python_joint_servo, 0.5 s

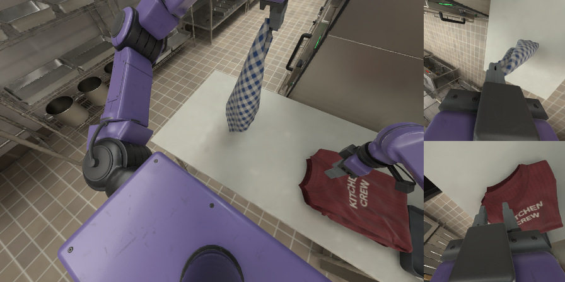R joints 77 57 106 112 -54 -120 23, 468 -225 193, 0 0 -100, 95 -31 0, 36. L joints 111 36 111 88 -49 -131 11, 563 165 500, 50 -2 -87, -87 -6 -49, 2. Torso joints 829. Base. Head 36 62. Camera 102 38 676, 38 28 -88, 59 -81 0
right.servo_j([1.347, 1.003, 1.846, 1.962, -0.939, -2.092, 0.397])
right.gripper.move(0.036)
left.servo_j([1.939, 0.636, 1.929, 1.540, -0.856, -2.293, 0.190])
left.gripper.move(0.002)
torso.move(0.829)
base.move(0.000, 0.000, 0.000)
head.move(0.628, 1.081)

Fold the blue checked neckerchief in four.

right.servo_j([1.349, 1.020, 1.845, 1.972, -0.936, -2.090, 0.398])
left.servo_j([1.925, 0.548, 1.946, 1.504, -0.885, -2.279, 0.169])
left.gripper.move(0.000)
base.move(0.006, 0.000, 0.045)
head.move(0.626, 1.082)
